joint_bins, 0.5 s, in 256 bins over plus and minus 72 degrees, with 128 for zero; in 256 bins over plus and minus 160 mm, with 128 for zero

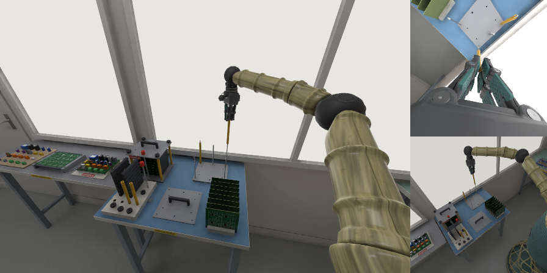R joints 116 40 70 64 109 96 -73, 909 -381 1224, -1 0 -100, 100 9 -1, 7. Torso joints 678. Base. Camera 138 -25 1554, 85 -23 -48, -26 -97 0

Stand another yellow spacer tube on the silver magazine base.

127 129 128 130 128 126 129 1 128 128 128 128
